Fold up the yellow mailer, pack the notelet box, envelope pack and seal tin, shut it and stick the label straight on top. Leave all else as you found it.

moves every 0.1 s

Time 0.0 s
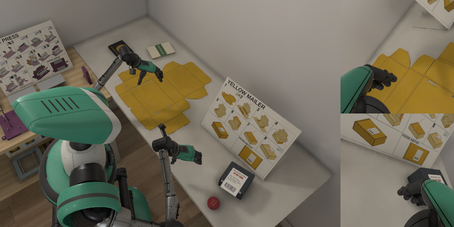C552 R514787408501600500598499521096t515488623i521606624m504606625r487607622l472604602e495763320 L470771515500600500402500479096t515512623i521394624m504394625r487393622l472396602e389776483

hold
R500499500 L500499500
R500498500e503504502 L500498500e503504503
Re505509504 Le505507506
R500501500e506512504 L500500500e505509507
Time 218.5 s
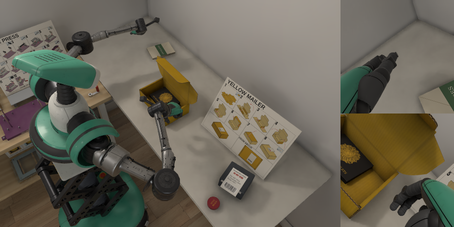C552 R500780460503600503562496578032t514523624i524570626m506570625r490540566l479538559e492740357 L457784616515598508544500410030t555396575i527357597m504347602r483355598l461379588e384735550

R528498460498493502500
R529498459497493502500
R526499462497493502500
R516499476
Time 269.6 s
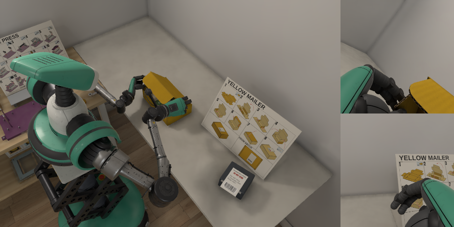C552 R510762473522574564592462511036t515522624i524573625m506573625r490540566l479539559e490752356 L467784528591512539535526410000t515462624i524446625m506450626r490457556l478458550e368771536

R498490516487489501500
R494492521487488501500
R489494526488487502500
R486496531489486502500e512496535
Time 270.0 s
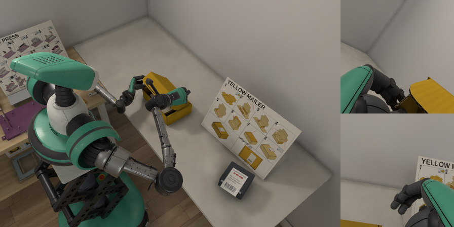C552 R507759481510585551589469534036t515522624i524573625m506573625r490540566l479539559e495751366 L467784528591512539535526410000t515462624i524446625m506450626r490457556l478458550e368771536

R484497534490485502500
R480500534491487503500
R475505532492491505500
R474509525494495505500
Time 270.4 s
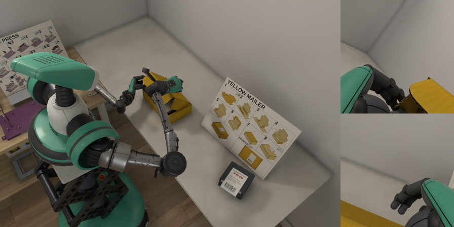C552 R497760495497592539582480554036t515522624i524573625m506573625r490540566l479539559e498750384 L468784528591512539535526410000t515462624i524446625m506450626r490457556l478458550e368771536

R475513517495498505500
R479515507497500505500
R485514498498500504500
R492511495
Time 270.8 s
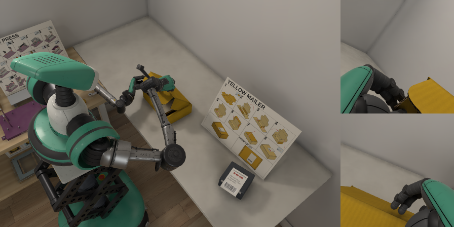C552 R488766499490593534582489556036t515522624i524573625m506573625r490540566l479539559e497753391 L467784528591512539535526410000t515463624i524446625m506450626r490457556l478458550e368771536

R498506497499500501500 Lt498490497i497510496
R499503499
Rt499500500m500497500
Lt499489496m500501499
Rm500496500 Lt500495498i499504498
Lt501500500i501500500m500500501
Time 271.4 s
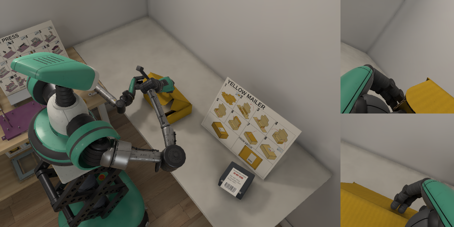C552 R488767498489594534582489556037t515521624i524573625m507574625r490540566l479539559e497753391 L468784528591512539535526410000t514464624i523447625m506450625r490457556l478458550e368771536

Rt499500500m499495500 Lt500501500i500499500m500499500
Lt500501500i500498500m500498500
Lt500502500i500498500m500497500
Rm500496499 Lt500503500i500497500m500496500
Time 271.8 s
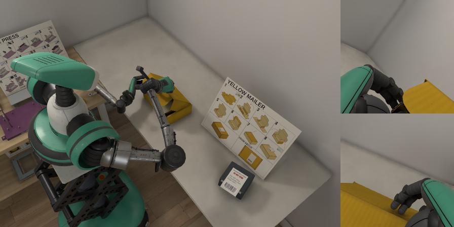C552 R488767498489594533582489556036t515521624i524573625m506573626r490540566l479539559e497753391 L468784528591512539535527410005t514466625i523444625m506448626r490457556l478458550e368771536

Lt500508500i500491500m500487500r500501502l500501501
Lt501511500i500487501m500485500r500502506l501502505
Lt501507500m500487500r500501504l500501504
Rt501500500 Li500495500l501501505
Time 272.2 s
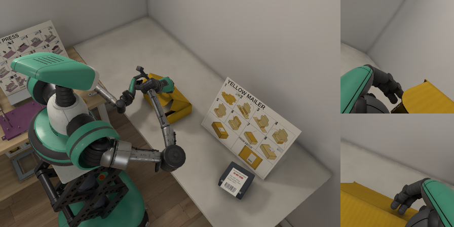C552 R488767498489594533582490556036t515521624i524573625m506572626r490540566l479539559e497753391 L468784528591512539535527410028t515476625i523433626m506433626r490459561l478460554e368771536

Lr500500502l501501504
Li500499500l501501504
Lt500499500r500500502l500500502
Lr500500502l500500501
Lr500500502
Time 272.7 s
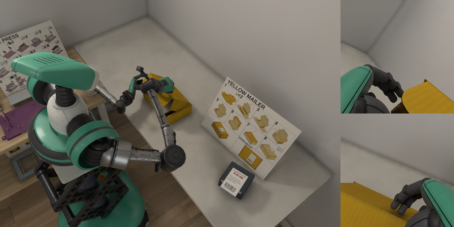C552 R488767498489594533582490556036t515521624i524573625m506572625r490540566l479539559e497753391 L468784528591512539535527410030t515476625i523431626m506430626r490459564l478461559e368771536

Lr500500502
hold
Lr500501501
L491500497r500501501e492504498
L478501492e479509495
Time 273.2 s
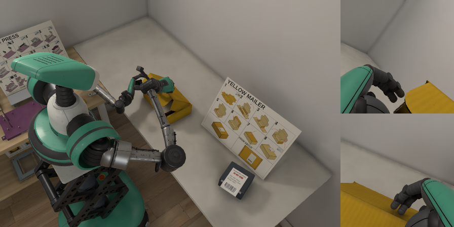C552 R488767498489594533582490556036t516521624i524573625m506572625r490540566l479539559e497753391 L465784528591512539535527410030t515475625i523431626m506430626r490460566l478461559e367772536

R499501498502500498500t499500500m499498499 L471501496e469508494
R498503496504501494500 L471498506e464502496
R499506494506501491500t499501500m500499499 L474494518e462495499
R499509492508501488500 L477492528e462486503
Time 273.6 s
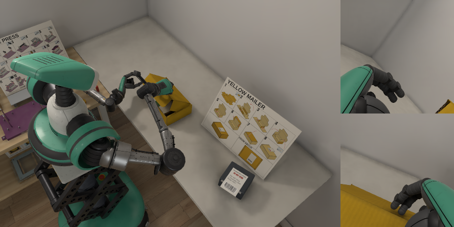C552 R487769497499592540581478554036t516521625i524573625m506572625r490540566l479539559e497755387 L453783532591512539535527410030t515475625i523431626m506430626r490460566l478461559e352773535

R499510491509501486500 L481491529e469481505
R498510492510500486500m500499500 L484492524e474484502
R498510494510500486500 L490495515e482493499
R497510496510500485500 L496498506
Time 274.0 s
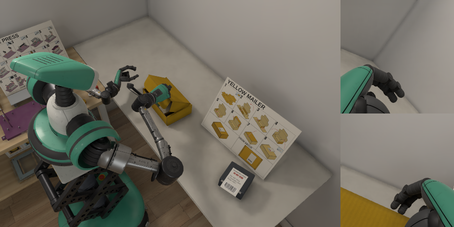C552 R487772494517583552574454549036t516521625i524573625m506572625r490540566l479539559e495759380 L447780541591512539535527410030t515475625i523431626m506430626r490460566l478461559e340766536

R497511497510500485500
R497511497510500486500e493511490
R497512497510500486500t498500499m500499500e493511491
R497512497510500485500e492513492
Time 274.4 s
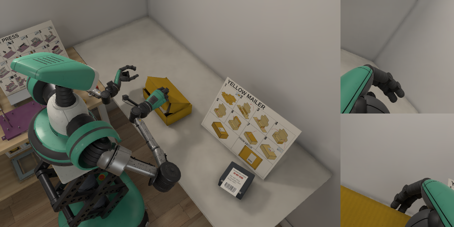C552 R486775494532572562563435542036t516521624i524573625m506572625r490540566l479539559e492764376 L447780541591512539535527410030t515475625i523431626m506430626r490460566l478461559e340767536

R497513497510501485500e490514494 L500500500
R497514498510500486500m499499500e490513495
R497511499508500489500t499501500i500499500e493510497
R499507499t500505500i500497500m500497500r500500499l500500499
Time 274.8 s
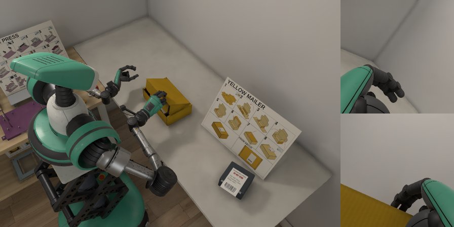C552 R485780493545554571548418532036t514521624i524573625m506573625r490540566l479539559e488769374 L447780541591512539535527410030t515475625i523431626m506430626r490460566l478461559e340766535

Rt501509499i499495499m500495499r500500497l500500497
Rt501510498i499494498m500494498
Rt501507499i500495499m500495499r500500497l501500497
Rt500502500i500498500m500497500r500500497
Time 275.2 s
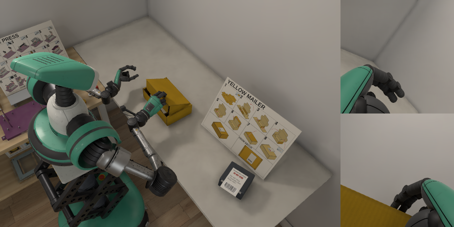C552 R485780493546554571548418532029t515526623i524570625m506571625r491540562l479539556e488769374 L447780541591512539535527410030t515475625i523431626m506430626r490460566l478461559e340766536

Rt500500501m500499500l500501498
R500504499502499498500t500499500i500499500r499501499
R499509498504499495500t500498500
R497513497503499495500i500500501r500501501l500500501
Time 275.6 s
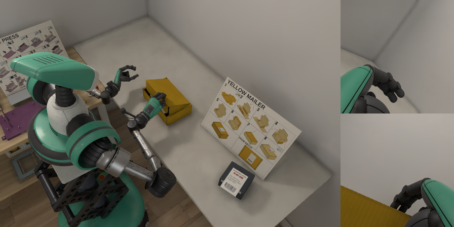C552 R484782492547550573544415530031t516524624i524570625m506571625r490541560l479540554e487770373 L447780541591512539535527410030t515475625i523431626m506430626r490460566l478461559e340766536

R496513497502500497500t499498500i500501500m500499500r500500502l500499502
R498510497501500499500m500499500r500500503l501499502
Rl501500502
Rt499499501m500499500r500500502
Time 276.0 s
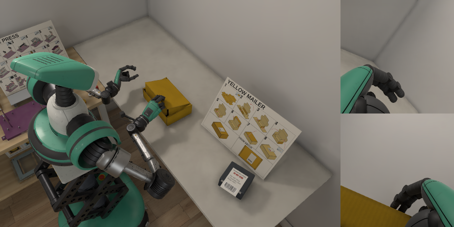C552 R483785491548548574543414529034t516523624i524571625m506572626r490541564l479540557e486772372 L447780541591512539535527410030t515475625i523431626m506430626r490460566l478461559e340766536

Rl500500501
hold
R501500500497500504500
R500498500493500509500r500500501l500500501
R500497500491500512500
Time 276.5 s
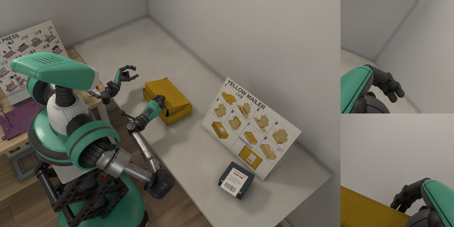C552 R483785491544555571548419533035t515522625i524571625m506572626r490541564l479539558e486771372 L447780541591512539535527410030t515475625i523431626m506430626r490460566l478461559e340766536

R499497500490500514500e507491502
R498498499490500515500t500499499i500501500m500500499r500500501l500500501
R498500499491500514500
R499500500494500508500t500499500
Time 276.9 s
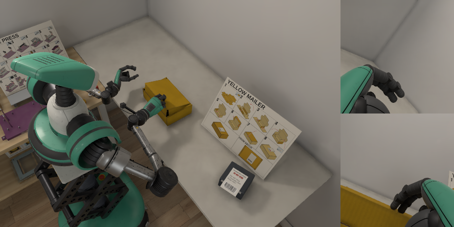C552 R482785491531572562564436543037t515521624i524572625m507575625r490541566l478539559e489767373 L448780541591512539535527410030t515475625i523431626m506430626r490460566l478461559e340766536

L500500500
Rm500497499
R500500500m500496499
R501500499503500496500 L500499499
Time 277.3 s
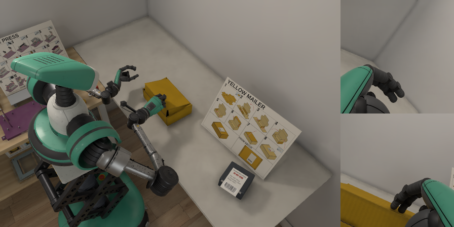C552 R482785491529574561565438544038t515521624i524572625m507575625r490541566l478539559e489767373 L448780541591512539535527410030t515475625i523431626m506430626r490460566l478461559e340767536

R501501497506500493500m499495500 L500499498
R500501497502500498500
R500500498495500507500
R500502499491500513500
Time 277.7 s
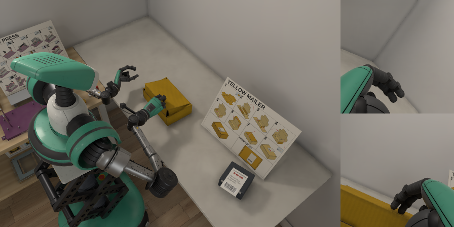C552 R482785490530573562564437543037t515521624i524572625m506573626r490541566l478539559e489767372 L447780541591512539535527410030t515475625i523431626m506430626r490460566l478461559e340767535

R499504499491500513500m500496499
R498509498493500510500
R496514497496500506500e501499501
R496516498499500501500
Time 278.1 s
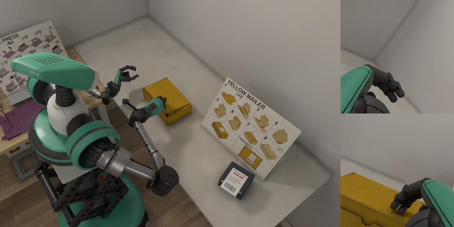C552 R481789489518582554572452549037t515521624i524572625m506573626r490541566l478539559e490766372 L448780541591512539535527410030t515475625i523431626m506430626r490460566l478461559e340767535

R498515499502500496500
R499514499504500494500m500497499
R499513499505500494500
R499509499503500496500
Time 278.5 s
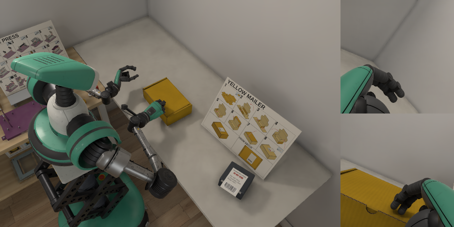C552 R481794489524578558569444546036t515521624i524572625m506572625r490541566l478539559e488769371 L448780541591512539535527410030t515475625i523431626m506430626r490460566l478461559e340767535

hold
R500504500500500500500
L501500500
Rm499495499
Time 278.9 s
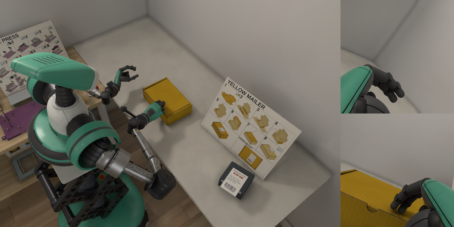C552 R481795489526576559567442546037t515521624i524572625m507574625r490541566l478539559e487769371 L448780540591512539535527410030t515475625i523431626m506430626r490460566l478461559e340767535

hold
hold
hold
Rm499494500 L501501500
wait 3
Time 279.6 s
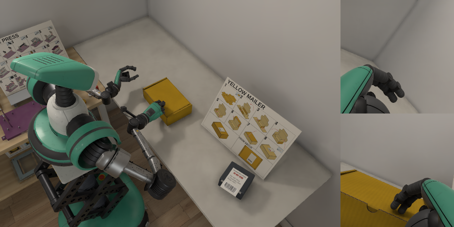C552 R481795489526576559567442546037t515521624i524572625m506573625r490541566l478539559e487769371 L448780540591512539535527410030t515475625i523431626m506430626r490460566l478461559e340767535

R501490501498500502500t500505500i500496500m500498500 L502497502502504506500t500504500i500497500m500497500
R501477500498500503500i500495500m500499500 L504495504504509512500t500505500i500495500m500495500
R503469499499500502500t500503500i500499500m500499500e508486502 L505494505504511515500
R506470497t501512497i499495499m500493498r500500498l501500499 L505494504504511515500
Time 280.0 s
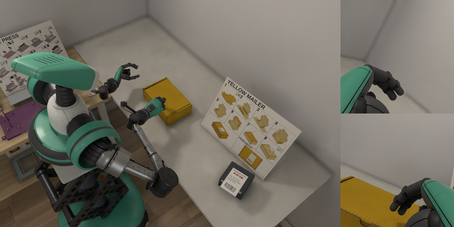C552 R481785488524578557569445547029t515526624i524569625m506571625r490541566l478539559e489766371 L450779542592526529519536409039t515480625i524426626m506426626r490460566l478461559e337760538

R513475492500499497500t500501500i499500500m500498500r500499500l501500500 L505494503504512514500
R521481487501499493500t500508498i499495499m500497499r500500499l500500499 L505494503505512514500
R529486482503498490500t499495501i501501501m500500501r500500501l500500501 L505494503505511514500
R534489479504498488500 L505494504504511515500
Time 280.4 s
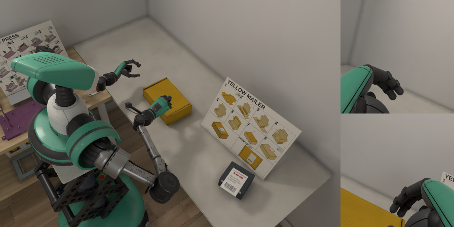C552 R492778482531574560561436547022t515530624i524566625m506567625r490540565l479539559e490759362 L452778542589543516494544410040t515480625i524426626m506425626r490460566l478461559e332749540

R536491477504498487500 L505494504504511515500
R536492477504498486500 L506494503505511514500
R536493477504497486500 L506494503505511514500
R537492477504497486500 L506494504504511514500
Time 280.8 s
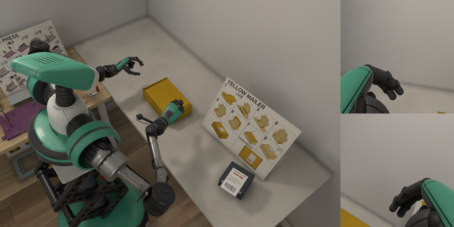C552 R508773472543563565544423545026t515526624i524567626m506567625r490540566l479539560e486749347 L454776543579561505470546417040t515480625i524426626m506425626r490460566l478461559e329741541

R537492477504498486500 L506495504504511514500
R534493479503498488500 L506495503504511514500
R521496487502499493500 L506495503504511515500
R508498495501500497500 L506494504505511515500
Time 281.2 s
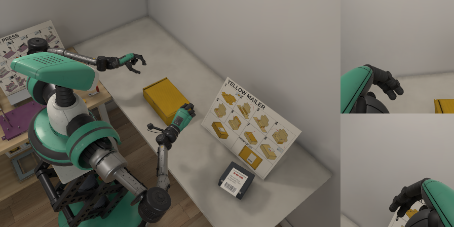C552 R519771465550553568532415543026t515526624i524567626m506567625r490540566l479539560e482743340 L457775544564576498447542426040t515480625i524426626m506425626r490460566l478461559e328737541

L507494504505511514500
L507495503504512514500
L507495502504512514500
L506495502504510514500
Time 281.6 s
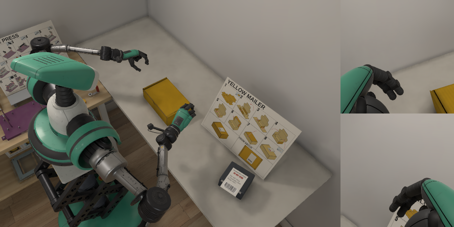C552 R519771465550553568532415543026t515526624i524567626m506567625r490540566l479539560e482743340 L459773546547588494428534440040t515480625i524426626m506425626r490460566l478461559e332738543

L504497501503506509500
hold
hold
hold
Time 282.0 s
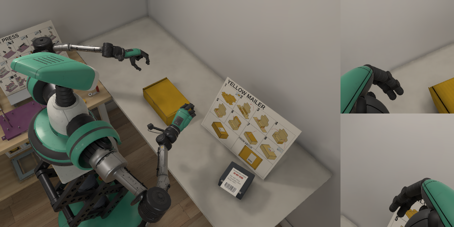C552 R519771465550553568532415543026t515526624i524567626m506567625r490540566l479539560e482743340 L459772546542591494424531443040t515480625i524426626m506425626r490460566l478461559e335739544

hold
hold
B499497500
B497492500
B494486499
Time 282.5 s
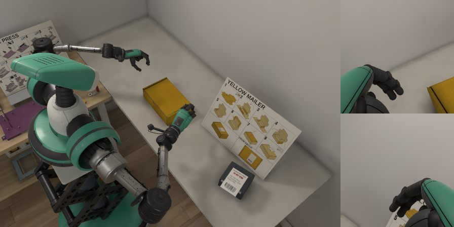C552 R520771463551553568532415543026t515526624i524567626m506567625r490540566l479539560e483743338 L460773544542591494424531443040t515480625i524426626m506425626r490460566l478461559e336739542

B492481499
B490475499
B489470499
B487466499
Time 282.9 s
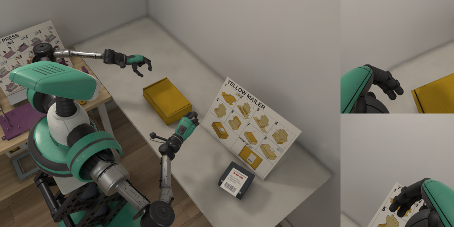C552 R523771450551553568532415543026t515526624i524567626m506567625r490540566l479539560e485743327 L464773532542591494424531443040t515480625i524426626m506425626r490460566l478461559e339739532

B485462499
B483457498
B482454498
B481452498
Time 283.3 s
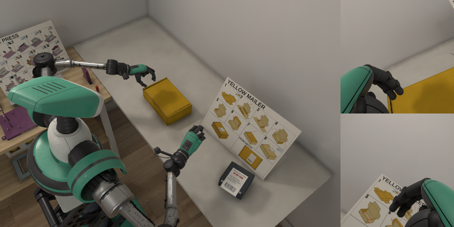C552 R529771430551553568532415543026t515526624i524567626m506567625r490540566l479539560e490743308 L470773511542591494423531444040t515480625i524426626m506425626r490460566l478461559e345739513

B480450498
B479449498
B479448498
B480448498
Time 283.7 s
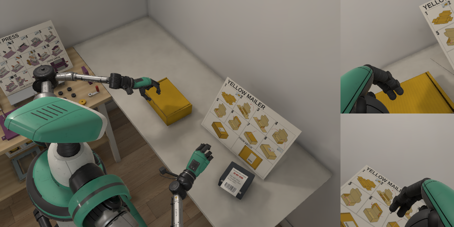C552 R535771406552553567532415542026t515526624i524567626m506567625r490540566l479539560e495743285 L476773488542591493423531444040t515480625i524426626m506425626r490460566l478461559e351739491

B480449499
B480451499
B481452498
B482455498
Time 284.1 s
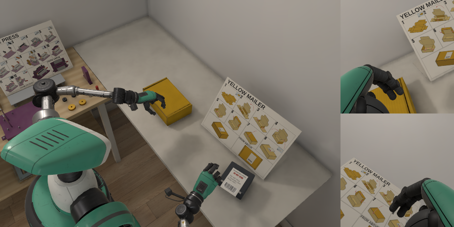C552 R541771383552553567532415542026t515526624i524567626m506567625r490540566l479539560e501743262 L482772465542591493423531445040t515480625i524426626m506425626r490460566l478461559e358739469

L500500500 B484459498
R500500501 B485462499
B487466499
B489471499
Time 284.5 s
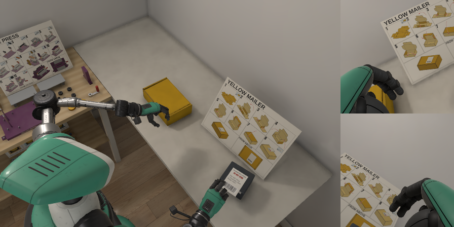C552 R545771366552553567533415542026t515526624i524567626m506567625r490540566l479539560e505743244 L487772448542591493423531445040t515480625i524426626m506425626r490460566l478461559e362739451

B491477499
B492482499
B495488499
B498493500
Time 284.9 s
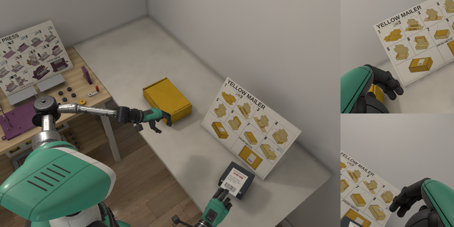C552 R547771359552553567533415542026t515526624i524567626m506567625r490540566l479539560e506743235 L489772441542591493422531445040t515480625i524426626m506425626r490460566l478461559e365739443

hold
hold
hold
hold
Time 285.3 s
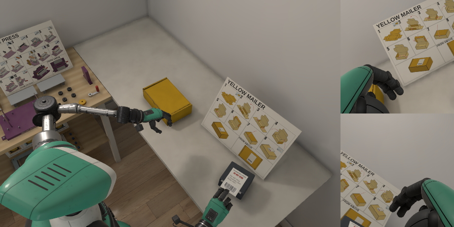C552 R547771359552553567533415542026t515526624i524567626m506567625r490540566l479539560e507743235 L489773441542591493423531445040t515480625i524426626m506425626r490460566l478461559e365739442

hold
hold
hold
R501508503501500499500 L500500500502504506500
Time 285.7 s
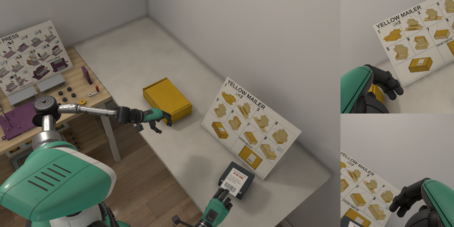C552 R547771359552553567532415542026t515526624i524567626m506567625r490540566l479539560e507743235 L489773441541591493422531446040t515480625i524426626m506425626r490460566l478461559e365739442

R502517505 L501499499504509511500
R503522506502500499500 L502499498504511514500
R503520505502500499500 L501499498505511514500
R501512503501500499500 L501499498505511514500
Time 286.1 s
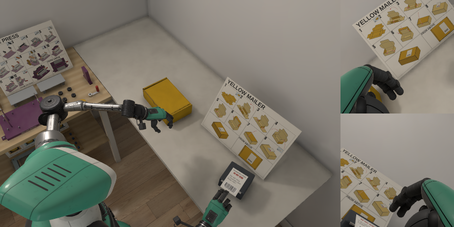C552 R549779361553551568531414540026t515526624i524567626m506567625r490540566l479539560e508749238 L489773441521598495409517461040t515480625i524426626m506425626r490460566l478461559e371740444

L501499499505511514500
L501499498504511514500
L501499498504510513500
L501499498503507508500
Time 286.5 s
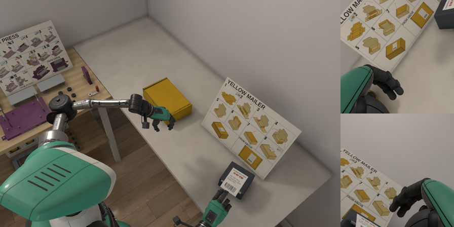C552 R549780361553550568531414540026t515526624i524567626m506567625r490540566l479539560e508750239 L489773440501600500403501476040t515480625i524426626m506425626r490460566l478461559e381740446

hold
hold
hold
hold
